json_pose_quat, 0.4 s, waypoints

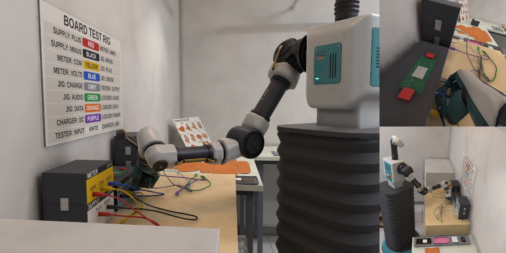R 502 -395 902, 36 -22 -91, -67 -74 -9, 0, tips 15 36 106, 19 55 109, 7 45 62, -10 43 56, -22 41 51. Base. Camera 854 589 1198, -50 -86 -8, -87 50 -1
{"arm": {"position": [0.502, -0.395, 0.902], "rotation": [0.035, 0.907, -0.362, 0.212], "gripper": 0.000, "thumb": [0.015, 0.036, 0.106], "index": [0.019, 0.055, 0.109], "middle": [0.007, 0.045, 0.062], "ring": [-0.010, 0.043, 0.056], "little": [-0.022, 0.041, 0.051]}, "base": [0.000, 0.000, 0.000]}

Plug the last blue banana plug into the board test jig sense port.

{"arm": {"position": [0.499, -0.393, 0.901], "rotation": [0.036, 0.908, -0.361, 0.211], "thumb": [0.020, 0.056, 0.094], "index": [0.023, 0.037, 0.095], "little": [-0.021, 0.041, 0.051]}}
